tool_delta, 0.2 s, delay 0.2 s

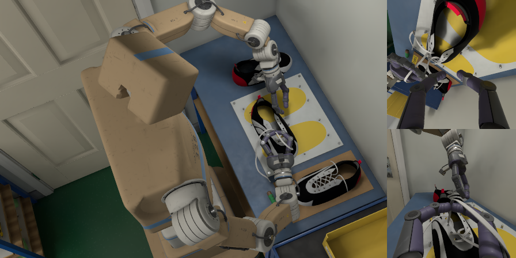R 99 1540 683, -9 -7 99, 100 0 9, 0, tips 0 -8 131, 0 5 131. L 135 1542 771, 26 82 -51, 47 35 81, 20, tips 0 19 146, 0 -18 147. Base. Camera 1660, -11 90 41, 99 12 0

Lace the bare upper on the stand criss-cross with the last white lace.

R496500501500500500500t500506496i500490494 L500500500500500500499t500500500i500499500 B500500500
